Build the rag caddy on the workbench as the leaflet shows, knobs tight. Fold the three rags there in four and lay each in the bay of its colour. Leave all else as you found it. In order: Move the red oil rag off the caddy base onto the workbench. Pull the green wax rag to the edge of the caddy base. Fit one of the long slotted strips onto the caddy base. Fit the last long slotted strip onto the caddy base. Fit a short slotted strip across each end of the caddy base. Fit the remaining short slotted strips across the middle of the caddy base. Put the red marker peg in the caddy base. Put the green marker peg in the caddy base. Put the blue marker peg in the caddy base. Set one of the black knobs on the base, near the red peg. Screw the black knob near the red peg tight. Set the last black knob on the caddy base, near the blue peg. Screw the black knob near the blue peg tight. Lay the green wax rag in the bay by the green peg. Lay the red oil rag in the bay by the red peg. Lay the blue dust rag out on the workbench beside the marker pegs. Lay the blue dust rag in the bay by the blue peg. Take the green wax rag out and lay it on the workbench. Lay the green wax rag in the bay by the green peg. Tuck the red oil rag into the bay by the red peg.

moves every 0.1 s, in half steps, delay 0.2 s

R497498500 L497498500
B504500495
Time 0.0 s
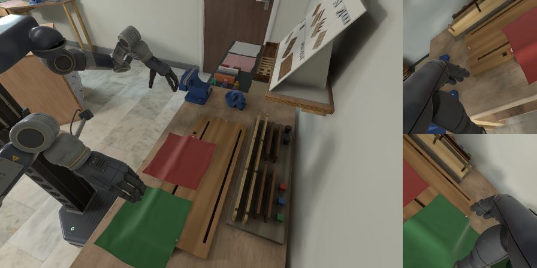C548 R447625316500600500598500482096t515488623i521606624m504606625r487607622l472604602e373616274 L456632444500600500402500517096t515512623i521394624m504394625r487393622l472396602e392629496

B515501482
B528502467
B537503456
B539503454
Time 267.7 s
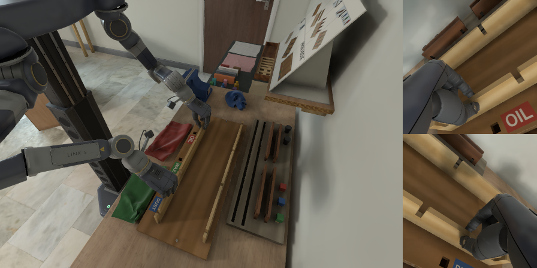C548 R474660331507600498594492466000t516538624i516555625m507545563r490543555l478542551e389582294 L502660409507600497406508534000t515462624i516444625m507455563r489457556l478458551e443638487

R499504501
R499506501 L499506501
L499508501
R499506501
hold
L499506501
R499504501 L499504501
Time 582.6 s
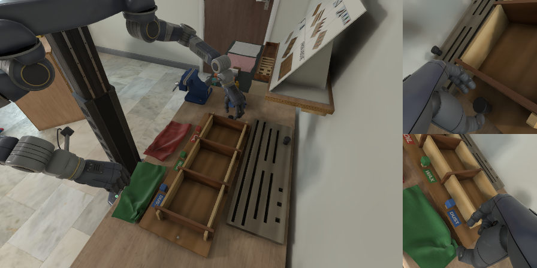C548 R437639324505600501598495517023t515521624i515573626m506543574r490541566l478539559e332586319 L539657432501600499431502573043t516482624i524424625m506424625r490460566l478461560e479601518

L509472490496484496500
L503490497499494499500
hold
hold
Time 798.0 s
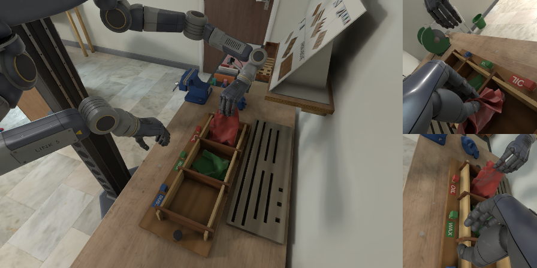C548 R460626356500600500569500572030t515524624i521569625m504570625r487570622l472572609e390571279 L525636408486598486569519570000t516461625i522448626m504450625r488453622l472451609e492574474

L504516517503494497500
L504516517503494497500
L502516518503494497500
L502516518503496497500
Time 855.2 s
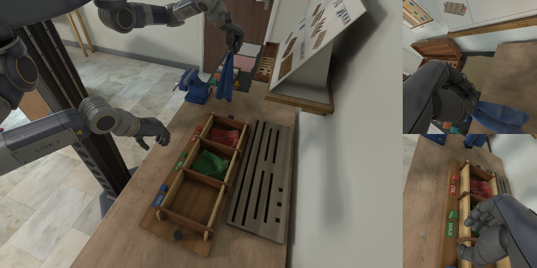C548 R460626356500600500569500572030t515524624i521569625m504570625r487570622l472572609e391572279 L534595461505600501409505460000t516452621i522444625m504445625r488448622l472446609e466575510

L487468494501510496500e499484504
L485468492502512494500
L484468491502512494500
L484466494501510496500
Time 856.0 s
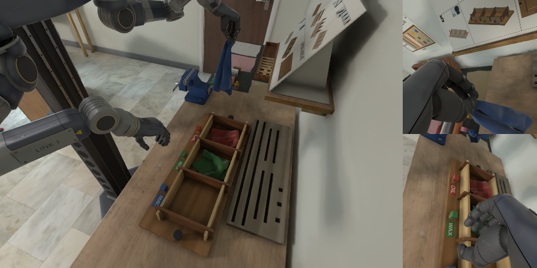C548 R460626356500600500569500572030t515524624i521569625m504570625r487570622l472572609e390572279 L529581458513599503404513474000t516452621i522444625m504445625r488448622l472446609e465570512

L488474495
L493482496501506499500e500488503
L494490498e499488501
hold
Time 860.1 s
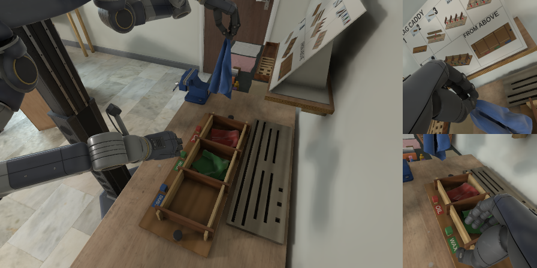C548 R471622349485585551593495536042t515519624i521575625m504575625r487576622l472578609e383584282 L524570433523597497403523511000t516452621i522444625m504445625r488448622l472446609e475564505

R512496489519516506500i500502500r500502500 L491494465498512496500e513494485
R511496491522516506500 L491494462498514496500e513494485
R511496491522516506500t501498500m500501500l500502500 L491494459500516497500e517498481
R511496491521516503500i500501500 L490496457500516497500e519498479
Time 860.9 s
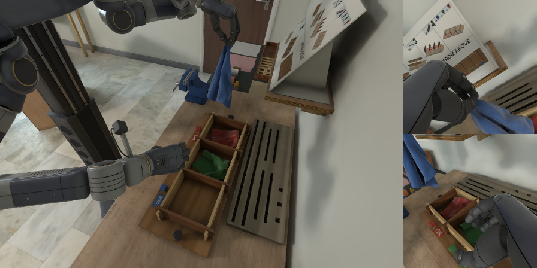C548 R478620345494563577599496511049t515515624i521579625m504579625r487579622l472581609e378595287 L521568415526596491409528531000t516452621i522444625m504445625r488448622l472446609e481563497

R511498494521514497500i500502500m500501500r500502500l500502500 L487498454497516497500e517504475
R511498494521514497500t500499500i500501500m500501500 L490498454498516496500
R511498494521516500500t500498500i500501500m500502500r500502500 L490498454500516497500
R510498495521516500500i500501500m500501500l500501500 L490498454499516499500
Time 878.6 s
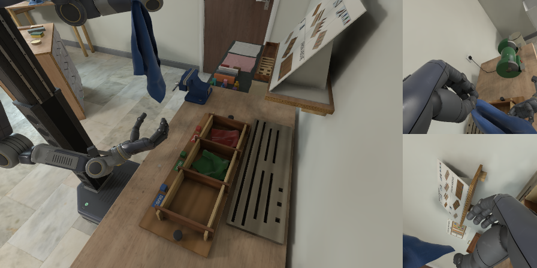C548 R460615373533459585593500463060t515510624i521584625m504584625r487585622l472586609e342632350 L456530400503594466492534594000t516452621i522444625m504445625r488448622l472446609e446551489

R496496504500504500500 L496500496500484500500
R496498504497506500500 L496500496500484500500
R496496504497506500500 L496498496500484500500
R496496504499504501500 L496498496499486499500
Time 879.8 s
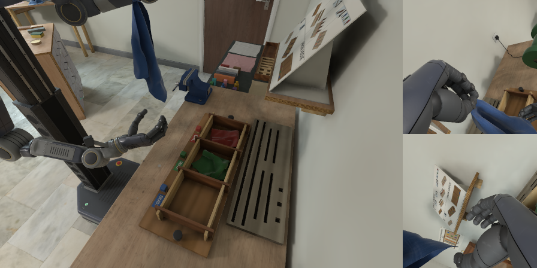C548 R460614375544462582588501453058t515510624i521583625m504583625r488584622l472586609e338634358 L456530397515594469459534585000t516451621i522444625m504445624r488448622l472446609e444544492

R496498504499504499500 L496500496500484500500
R496498504497506500500t500501500i500499500 L494498495500484500500e503496487
R495496506499506501500m500499500 L497498495500484500500e505496483
R495494503499504501500 L497498495500486500500e505498483
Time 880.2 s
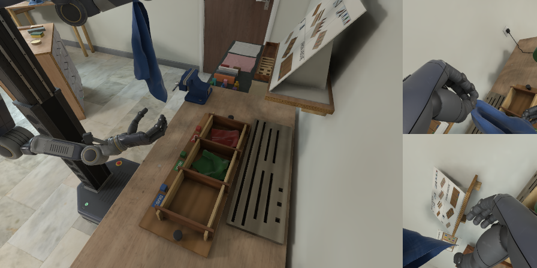C548 R460614376547464581586500450058t515511624i521583625m504583625r488584622l472585609e337634361 L456531396518594471449534579000t516451621i522444625m504445624r488448622l472446609e444542490

R495496503499504501500 L496498496501486499500e504496480
R496496504499506499500r500499500 L494498495501484499500
R496496504499506499500 L495498493500484500500e503494481
R496496504499504501500 L497498495499484499500e504498480
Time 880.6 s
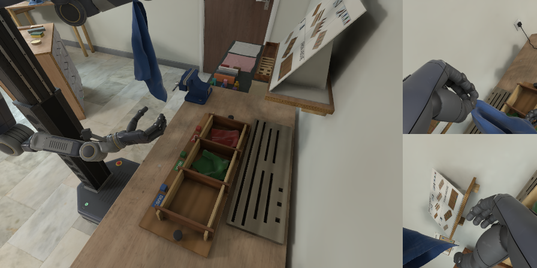C548 R459613377550465579584500446057t515511624i521583625m504583625r488584622l472585609e335634365 L456530395522594474440534573000t516451621i522444625m504445624r488448622l472446609e445541487

R496498504499502501500 L497500497500488500500e504500480
R495498503500502500500 L496500499500492500500e505504483
L497500497500496500500e503504487
hold
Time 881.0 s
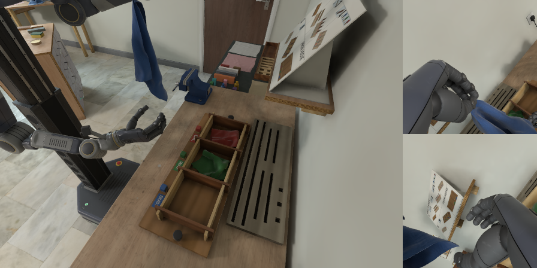C548 R459613378552466578583500444057t515511624i521583625m504583625r488583622l472585609e335635367 L456530394524594475434534567000t516451621i522444625m504445624r488448622l472446609e446541483

hold
L496498502
R497498500
hold
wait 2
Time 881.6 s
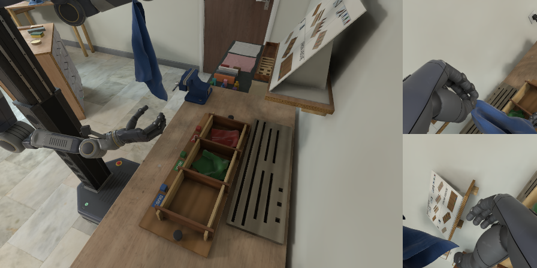C548 R459613378552466578583500444057t515511624i521583625m504583625r488583622l472585609e334634367 L456531394524594476434534566000t516451621i522444625m504445624r488448622l472446609e446541482

hold
hold
hold
hold
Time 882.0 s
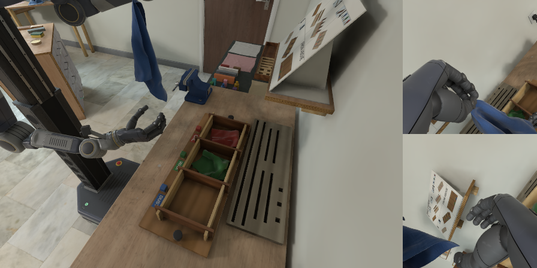C548 R459613378552466578583500444057t515511624i521583625m504583625r488583622l472585609e334634367 L456531394524594476434534566000t516451621i522444625m504445624r488448622l472446609e446541482

hold
hold
hold
hold
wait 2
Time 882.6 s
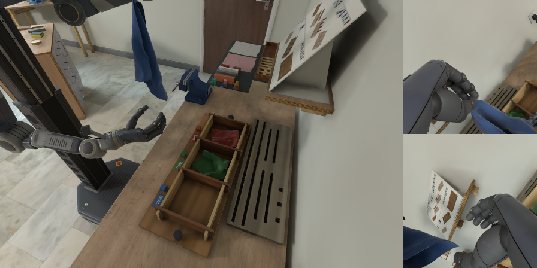C548 R459613378552466578583500444057t515511624i521583625m504583625r488583622l472585609e334634367 L456531394524594476434534567000t516451621i522444625m504445624r488448622l472446609e446541482

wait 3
R500498506500498500500l500499500
R503496511500496500500r500499500
R507494517500492500500t500505500i500497500m500498500
R508494521501490499500t500501500i500499500m500499500r500498500l500499500
R510494522501490499500t500505500i500497500m500498500
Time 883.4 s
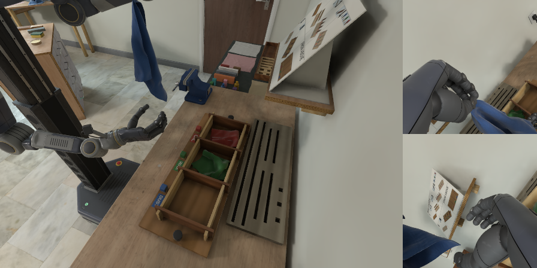C548 R460612380550466580585500447055t515512624i521582625m504582625r488582622l472584609e336634363 L456531394524594476434534566000t516451621i522444625m504445624r488448622l472446609e446541482

R511494523501490499500t500501500i500499500m500499500l500499500
R511492523501490499500t500499500m500499500
R508492524500490500500t500499500r499498500l500498500
R507492522500492500500t500505500i500498500m500499500
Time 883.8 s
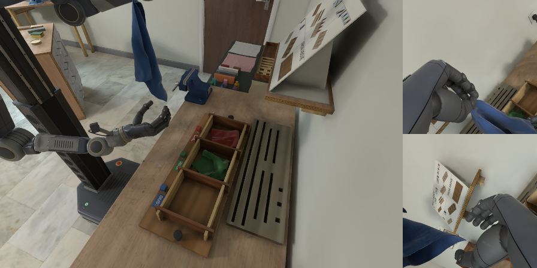C548 R463611385543464583589500454051t515515624i521580625m504581625r488581622l472583609e341633357 L456531394524594476434534566000t516451621i522444625m504445624r488448622l472446609e446541482

R510492522501492499500t500502500i500497500m500497500r500497500l500498500
R510490522501492499500t500505500i500497500l500498500
R507488522503494500500t499500500m500497500r500498500
R507490517503496500500t500504500i500498500m500499500
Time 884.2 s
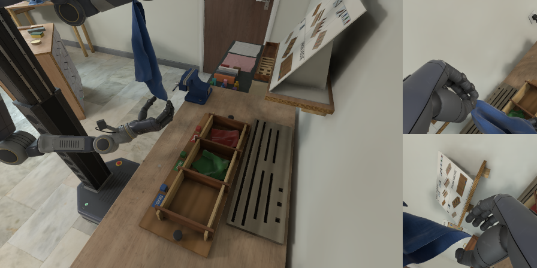C548 R465609391537463585592500460045t515518624i521577625m504578625r488578622l472580609e345632353 L456531394524594476434534566000t516451621i522444625m504445624r488448622l472446609e446541482

R502494513500496500500t500499500i500499500m500499500e513500501
R499496507
hold
hold
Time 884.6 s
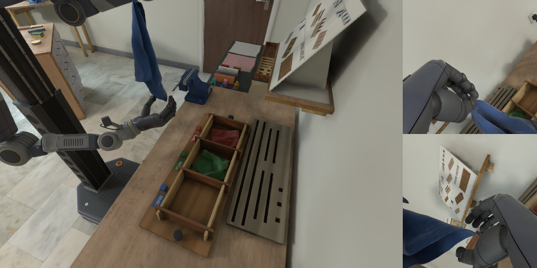C548 R467608393535463586593500463043t515518625i521576625m504577625r487577622l472580609e347632353 L456531394524594476434534566000t516451621i522444625m504445624r488448622l472446609e446541482

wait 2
Rt500505500i500495500m500495500r500494500l501496500
hold
Rt500505500i500495500m500495500r500494500l500496500
Rt500504500i500495500m500495500r500494500l500496500
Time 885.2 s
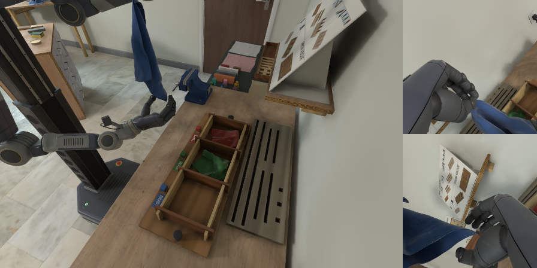C548 R467608393535463586593500463036t515521625i521572625m504573625r487573622l473576609e347632353 L456531394524594476434534567000t516451621i522444625m504445624r488448622l472446609e446541482

Rt500504500i500495500m500495500r500494500l500496500
Rt500505500i500495500m500495500r500494500l500496500
Rt500505500i500495500m500495500r500494500l500496500
Rt500505500i500495500m500495500r500494500l500495500
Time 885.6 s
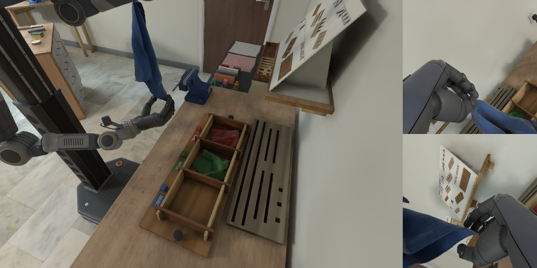C548 R467608393535463586593500463025t515526625i521566625m504567625r487565622l472572609e347632353 L456531394524594476434534567000t516451621i522444625m504445624r488448622l472446609e446541482

Rt500505500i500495500m500495500r500494499l500495500
Rt500505500i500495500m500495500r500494499l500494500
Rt500505500i500495500m500495500r500494500l500494500
Rt500505500i500495500m500494500r500495500l500494500
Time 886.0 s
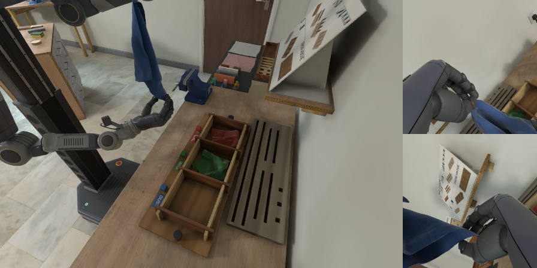C548 R467608393535463586593500463013t515532625i521560626m504560626r487557621l472565610e347632353 L456531394524594476434534567000t516451621i522444625m504445624r488448622l472446609e446541482

Rt500505500i500494500m500494500r500495500l500494500
Rt500505500i500494500m500494500l500494500
Rt500506500i500494500m500494500r500495500l500494500
Rt500506500i500494499m500494500l500494500
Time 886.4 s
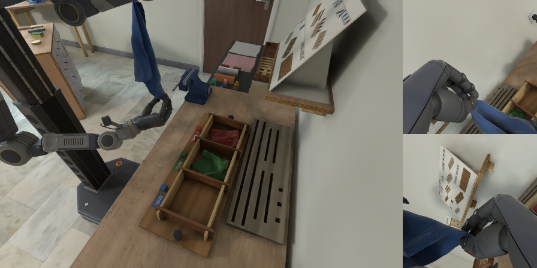C548 R467608393535463586593500463000t515538625i521553626m504553626r487551622l472557610e347632353 L456531394524594476434534567000t516451621i522444625m504445624r488448622l472446609e446541482

Rt500508499i500494498l501494500
Rt500507498m500498499
Rt501515494i499491496m500496497
Rt502522491i498487495m500494496
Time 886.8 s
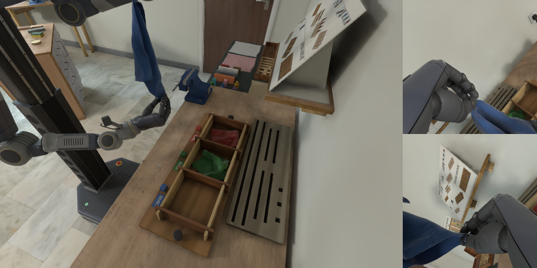C548 R467608393535463586593500463000t515539626i522552626m504549627r487548622l472550610e347632353 L456531394524594476434534567000t516451621i522444625m504445624r488448622l472446609e446541482

Rt502524490i498486494m501493496
hold
hold
hold
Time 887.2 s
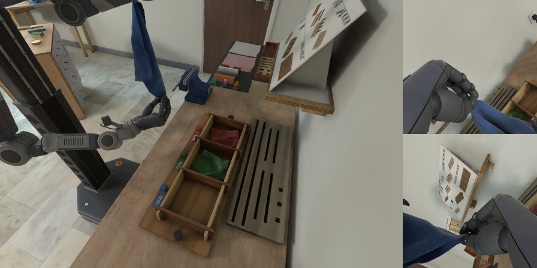C548 R467608393535463586593500463000t515541625i523550625m504549626r487547622l473549610e347632353 L456531394524594476434534567000t516451621i522444625m504445624r488448622l472446609e446541482

hold
hold
hold
hold
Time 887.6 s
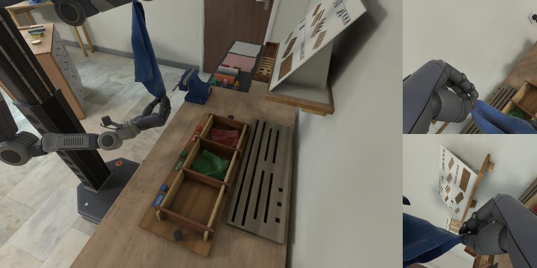C548 R467608393535463586593500463000t515541625i524549625m505549626r487547622l473549610e347632353 L456531394524594476434534567000t516451621i522444625m504445624r488448622l472446609e446541482

hold
hold
hold
hold
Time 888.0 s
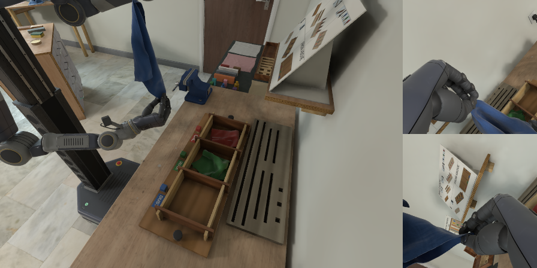C548 R467608393535463586593500463000t515541625i524549625m505549626r487547622l473549610e347632353 L456531394524594476434534567000t516451621i522444625m504445624r488448622l472446609e446541482

hold
hold
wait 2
Re502502513
hold
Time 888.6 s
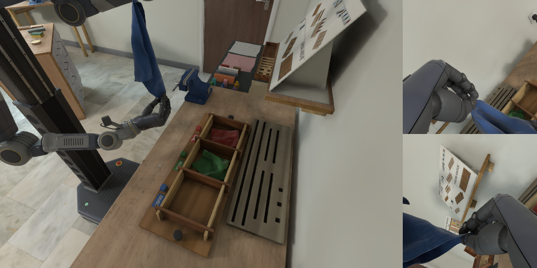C548 R467608393535463586593500463000t515541625i524549625m505549626r487547622l473549610e347632353 L456531394524594476434534567000t516451621i522444625m504445624r488448622l472446609e446541482

Re501504520
Re501504523
R496498499497500500500 L499500504
R494496492493500502500 L502506510497500503500
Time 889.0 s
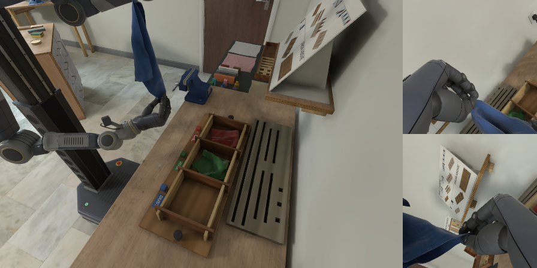C548 R467608393535463586593500462000t515541625i524549625m505549626r487547622l473549610e347633357 L456531394524594476434534567000t516451621i522444625m504445624r488448622l472446609e446541482

R491492484488500505500 L507510517495500506500
R490488478482500505500 L508516524494500510500
R487488475478500504500e496498486 L510520528492500512500
R486488477476498506500e495498485 L510520531492500512500
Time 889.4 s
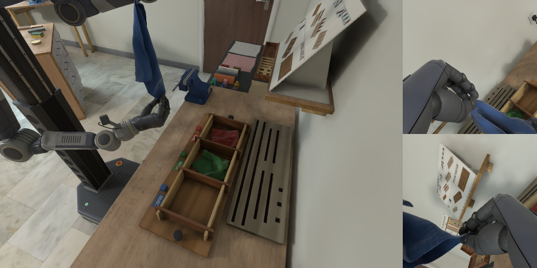C548 R466607391536470588593500462000t515541625i524549625m505549626r487547622l473549610e346633356 L457532397521594473432534566000t516451621i522444625m504445624r488448622l472446609e446545485

R487488475476500508500 L510518531494500510500
R487488475476500506500 L512518529494500510500
R487488475476498506500 L512520529494500510500
R487488475478498507500 L512520529494500510500
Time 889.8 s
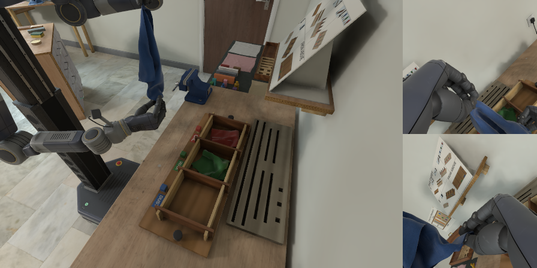C548 R463605386537488592593498463000t515541625i524549625m505549626r487547622l473549610e344632352 L460537403513594468430532564000t516451621i522444625m504445624r488448622l472446609e446554491

R487488475478500507500 L512520529492500512500
R486486477476500506500 L510520528492500512500
R487486478476500506500 L512520529494500510500
R487486478476500506500 L510520528492500512500
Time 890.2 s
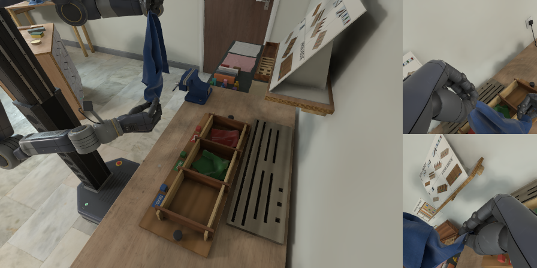C548 R461604380536506593593496464000t515542625i524550625m505549625r487547622l473549610e345631346 L463542409505592462427529562000t516451621i522444625m504445624r488448622l472446609e444563496

R487486478475500507500e509482457 L510520528492500512500e486538522
R489486479476500506500e510480455 L510522528492500512500e484538521
R489484482476500506500 L510524525491500510500e485542516
R489482485476500506500 L510526525489500512500
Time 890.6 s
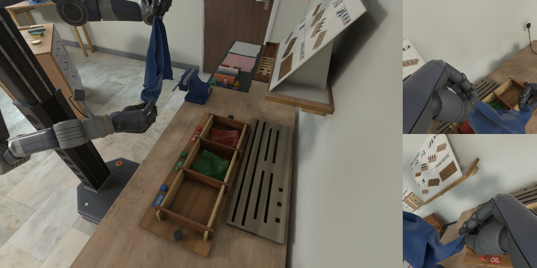C548 R459602375536525590593494464000t515542625i524550625m505548625r487547622l473549610e346627338 L466546415497590457425526560000t516451621i522444625m504445624r488448622l472446609e442571500

R491480484476500506500 L508528524491500513500
R492480485478498504500 L508530524491498513500
R492480488478498504500 L508530521489498512500
R491478489476500506500 L508532521488498513500
